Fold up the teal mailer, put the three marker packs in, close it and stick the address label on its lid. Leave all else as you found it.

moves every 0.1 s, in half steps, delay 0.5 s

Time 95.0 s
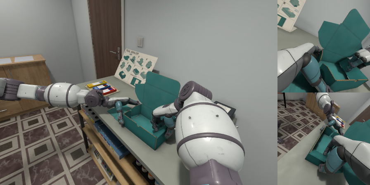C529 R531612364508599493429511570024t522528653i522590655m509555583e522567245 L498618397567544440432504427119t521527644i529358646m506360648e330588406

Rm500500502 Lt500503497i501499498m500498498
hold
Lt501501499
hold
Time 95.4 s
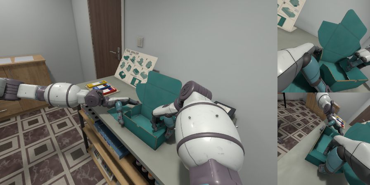C529 R531612364508599493429511570026t522527654i522591655m509554589e522567245 L499618397567544440432503427119t520530643i529355645m506359648e330588406

Lt502504498i500501501
hold
Li500501501
Li500501501
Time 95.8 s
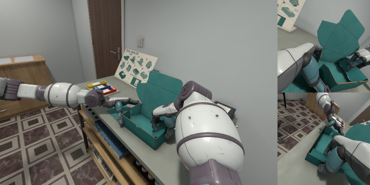C529 R531612364508599493429511570026t522527654i522592655m509554591e522567245 L499618397567544440432503427119t520530641i529353643m506357646e330588406

Li501503502
Lt502494503i500508503m500502500
L500500498t502487506i500511504m500505501
Lt501483508i500513505m500506502
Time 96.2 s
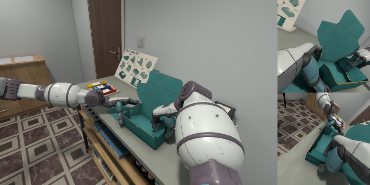C529 R531612364508599493429511570026t522527654i522592655m509554591e522567245 L499618397567544440432504427119t520534640i529353643m506357646e330588406

Lt500487506i500510504
hold
Lt501494502m500502502
Lt501499500i500502502m500501501
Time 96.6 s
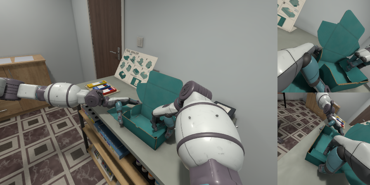C529 R531612364508599493429511570026t522527654i522592655m509554591e522567245 L499618397567544440432504427119t521530642i530357645m506359646e330588406

Lt501502499i500500501m500500501
Lt501504498
Lt500504498i499500500m500499500
Li500501500
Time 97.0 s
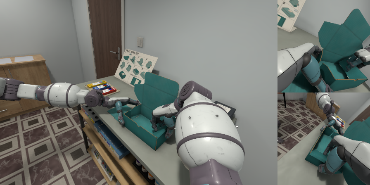C529 R531612364508599493429511570026t522526654i522592655m509554591e522567245 L498618397567544440432504427119t520524645i530361647m506362648e330588406

Lt500501499
Li500501501m500499500
hold
L500498500t500501500
